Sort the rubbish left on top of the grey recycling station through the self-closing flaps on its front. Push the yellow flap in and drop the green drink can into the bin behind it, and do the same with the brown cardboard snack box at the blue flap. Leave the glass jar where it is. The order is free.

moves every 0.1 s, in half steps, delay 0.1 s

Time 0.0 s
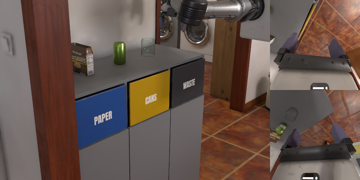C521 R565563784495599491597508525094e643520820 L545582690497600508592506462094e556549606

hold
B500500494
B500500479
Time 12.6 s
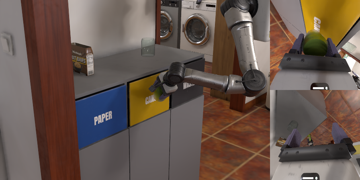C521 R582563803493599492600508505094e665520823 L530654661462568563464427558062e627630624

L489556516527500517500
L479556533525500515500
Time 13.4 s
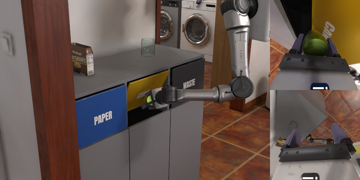C521 R582563803493599492600508505094e665520823 L517673681454545576476411538062e621643645

L457524570e458516546
L461524566502500502500
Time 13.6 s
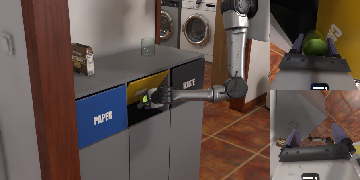C521 R582563803493599492600508505094e665520823 L513675688453544577477410537062e617645650

L466520555
L474516541
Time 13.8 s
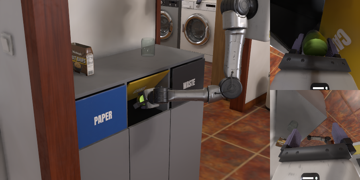C521 R582563803493599492600508505094e665520823 L509678695453543577477410536062e612646654

L485508523
L494502506502500500500
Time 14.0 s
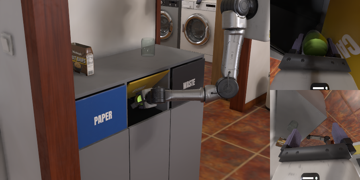C521 R582563803493599492600508505094e665520823 L506679699453543577478410536062e609647657

hold
hold
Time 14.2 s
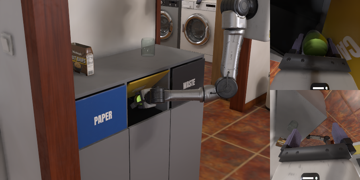C521 R582563803493599492600508505094e665520823 L506680700453542578477409536062e608647658

L500500500500498500532
hold
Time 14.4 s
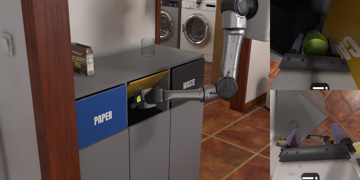C521 R582563803493599492600508505094e665520823 L506680699453542578477409536062e608647658

L502500500
hold
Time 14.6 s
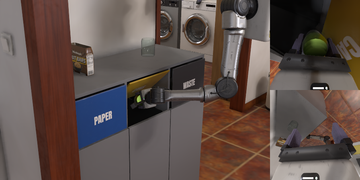C521 R582563803493599492600508505094e665520823 L506680699453542577477409536065e608647658

hold
hold
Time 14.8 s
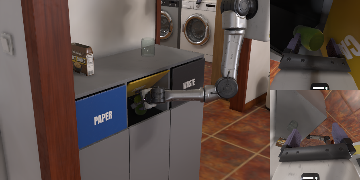C521 R582563803493599492600508505094e665520823 L506680699453542577477409536083e608647658

hold
hold
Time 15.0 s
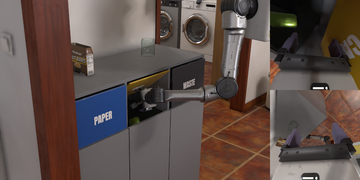C521 R582563803493599492600508505094e665520823 L506680699453542577477409536094e608647658

hold
hold
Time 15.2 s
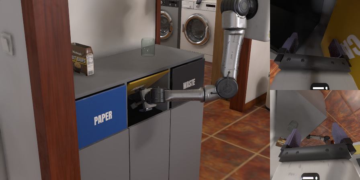C521 R582563803493599492600508505094e665520823 L506680699453542577477409536094e608647658

hold
hold
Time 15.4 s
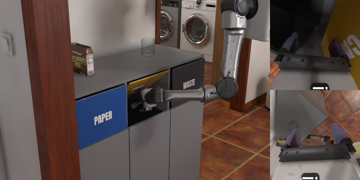C521 R582563803493599492600508505094e665520823 L506680699453542577477409536094e608647658

L513500477500502502500
L528500453
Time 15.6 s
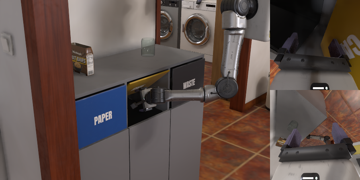C521 R582563803493599492600508505094e665520823 L506680699453542577477409536094e608647658

L541500430
L547498426e545490468
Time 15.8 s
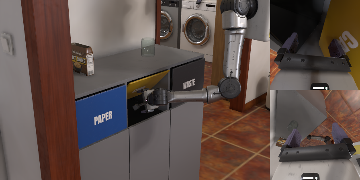C521 R582563803493599492600508505094e665520823 L510680693453542578478409536094e611646655

L541498434
L536500446
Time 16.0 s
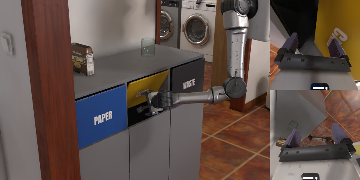C521 R582563803493599492600508505094e665520823 L515679685453542577478409536094e616645651

L526502457
L522502463
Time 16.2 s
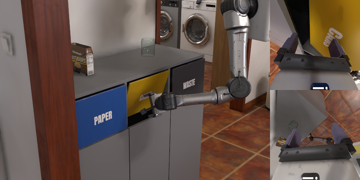C521 R582563803493599492600508505094e665520823 L519679680453542578478409536094e620644649

L519504467
L519504469
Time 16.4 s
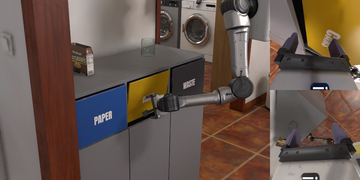C521 R582563803493599492600508505094e665520823 L521680676453542578478409536094e622643647

L519498469496500500500
L519490469492500498500
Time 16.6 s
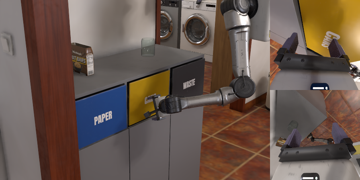C521 R582563803493599492600508505094e665520823 L523680672453542577478409536094e623643645

L520478463486502497500e521484471
L520464459480504495500e520478459
